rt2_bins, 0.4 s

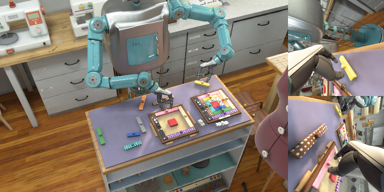R 463 21 56, 54 -3 -84, 5 100 0, 20, tips 15 22 125, 15 70 126, 7 45 67. L 321 330 54, 40 -36 -85, 67 75 0, 22, tips 15 -21 125, 15 -73 125, 7 -43 74. Base. Camera 1480 -440 1293, -67 21 -71, 34 94 -3

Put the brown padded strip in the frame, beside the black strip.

0 97 133 143 128 127 141 194 128 129 128 128 128 128 127 128 132 128 128 128 128 128 128 196 128 128 128 128 128 128 128 128 128 128 128 128
